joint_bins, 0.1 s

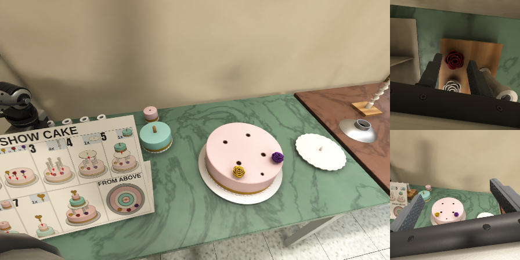R joints 5 57 75 135 -59 87 -7, 259 -308 556, 76 63 -16, 65 -73 22, 110. L joints 75 83 -106 72 -96 63 105, 322 641 91, -8 22 -97, 93 36 0, 43. Torso joints 459. Base. Head 18 46. Camera 116 25 573, 66 21 -72, 31 -95 0

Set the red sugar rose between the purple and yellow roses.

128 129 128 128 128 128 128 255 131 125 120 125 131 124 128 99 127 128 128 128 128 128
